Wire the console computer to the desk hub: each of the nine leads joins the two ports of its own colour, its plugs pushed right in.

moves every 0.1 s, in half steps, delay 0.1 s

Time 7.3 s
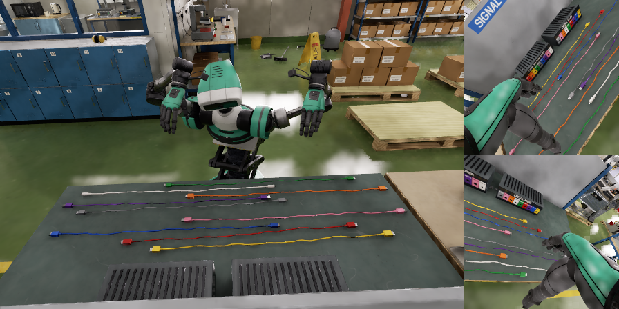C536 R444621472499600500462500407096t515488623i521606624m504606625r487607622l472604602e404620546 L568624464499600501538500593096t515512623i521394624m504394625r487393622l472396602e606635538

hold
Lm500502500
Li498500500m500519499r500511501l500502501
Li496500500m500544485r500542494l502524507
Li495500500m502555462r502563467l506554496
Lm502540457r503550448l507561468
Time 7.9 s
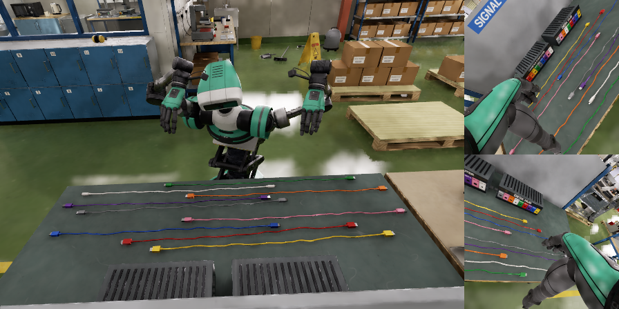C536 R444621472499600500462500407096t515488623i521606624m504606625r487607622l472604602e404620546 L568624464499600501538500593085t515512623i518395624m504429617r487424620l473412608e606635538

Li498500500m502517470l505538455
Lm501504487l501511465
Lm500501494l500500486
Lm500500495r500499495l501500495
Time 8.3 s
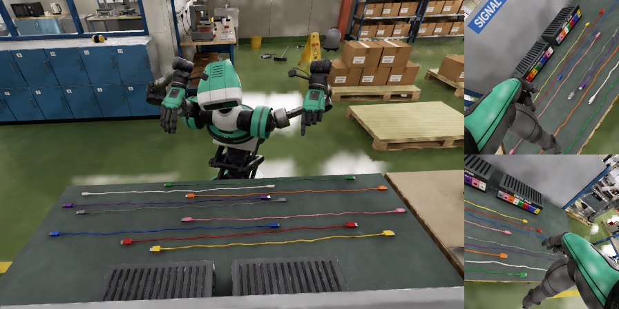C536 R444621472499600500462500407096t515488623i521606624m504606625r487607622l472604602e404620546 L568624464499600501538500593072t515512623i515395624m506457578r490461571l478462563e606635538

Rm500498500 Ll501499497
Ri498500500m500481499r500489501l500498501 Lr500500498l501500499
Ri496500500m500456485r500458494l502476507 Lr500500499l500499499
Ri495500500m502445462r502437467l506446496
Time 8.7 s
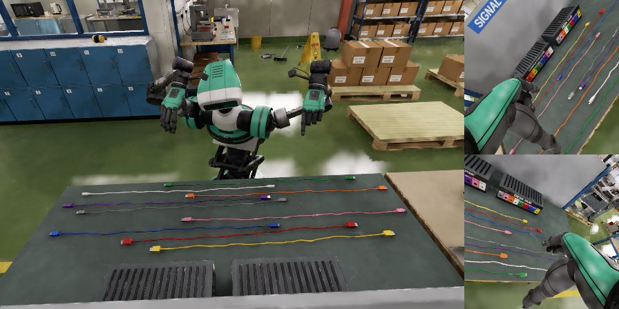C536 R444621472499600500462500407096t515488623i520606624m504593625r487599622l472602603e404620546 L568624464499600501538500593072t515512623i515394624m506456574r490460567l479462561e606635538

Rm502460457r503450448l507439468
Ri498500500m502483470l505462455
Rm501496487l501489465
Rm500499494l500500486
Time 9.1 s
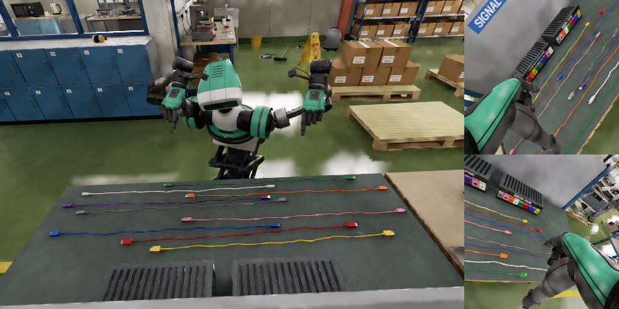C536 R444621472499600500462500407071t515488623i516605624m506544580r490539572l479537570e404620546 L568624464499600501538500593072t515512623i515394624m506456574r490460566l479461560e606634538

Rm500500495r500501495l501500495
R501496502l501501497 L501496502
R501486504r500500498l501500499e501490502 L501488504e503494497
R502476506498500501500r500500499l500501499e502480506 L501478504498500501500e506486498
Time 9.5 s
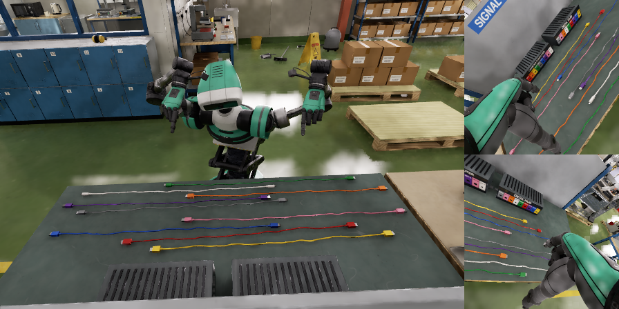C536 R444620472499600500462500407072t515488623i515605624m506544574r490540567l479538561e405620546 L568623464499600501538500593072t515512623i515394624m506456574r490460566l479461560e606634538

R502466506e503468510 L502468506e508474501
R501462504e503462510 L502464506e508462504
R500456503e506452513 L500456503e508452506
R501450502e509450514 L500450503e506444508
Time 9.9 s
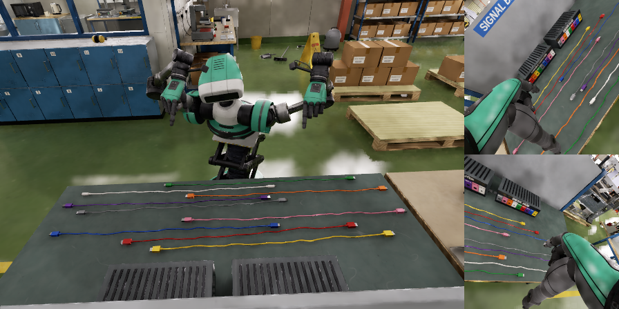C536 R445612473499600499462499407072t515488623i515606624m506544574r490540566l479539560e406613548 L568616465499600500538500593072t515512623i515394624m506456574r490460566l479461560e607629538

R501444502e513446513 L501444502e503438510
R501446502e512446514 L500446500e505438512
R500452500497500500500e509448516 L500450500497500500500e505442512
R500458500e506454513 L500460500e506450510
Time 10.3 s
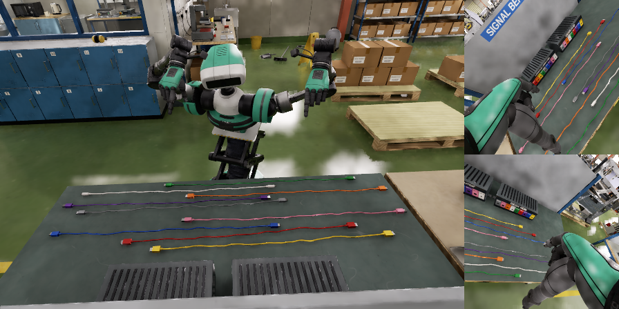C536 R445600474499600499462499407072t515488623i515606624m506544574r490540566l479539560e409601551 L568604466499600500538501593072t515512623i515394624m506456574r490460566l479461560e608615540

R498460501500500500500e507456512 L500462500500500500500e505452509
R500462500e509456511 L500462500e505452509
R500460500e509456511 L500458500e505450509
R500460500e509456511 L500460500e505450509
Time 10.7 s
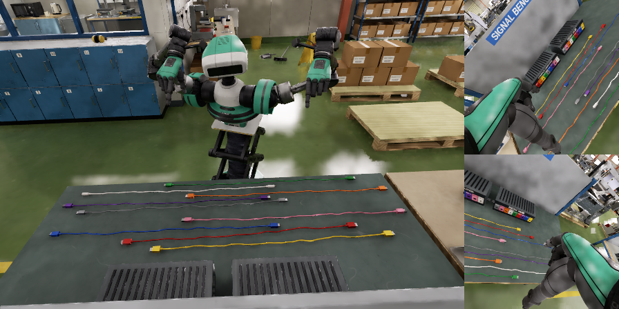C536 R445592473499600499462499407072t515488623i515606624m506544574r490540566l479539560e410591553 L568595466499600499538501593072t515512623i515394624m506456574r490460566l479461560e609604542

R500458500e509454511 L500458500e503448510
R499460498e509456511 L500460500e503450510
R499462498e508456509 L499460498e504452507
R499460498e509456508 L499460498e502450509
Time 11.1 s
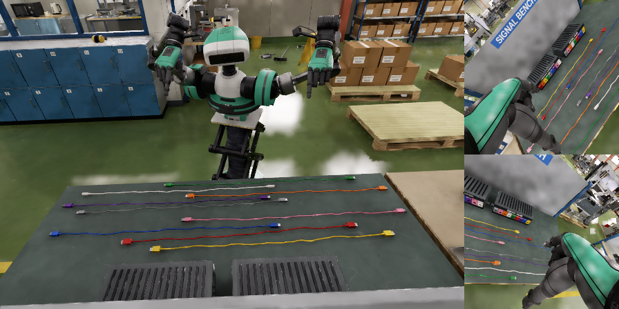C536 R445582473499600499462498407072t515488623i515606624m506544574r490540566l479539560e413579556 L568585466499600500538501593072t515512623i515394624m506456574r490460566l479461560e610590545

R500456500e512454508 L500456500e501446510
R500458500e511456509 L500458500e501450507
R500464500e509458508 L500462500e502454506
R499462498e509460508 L499462498e501452507
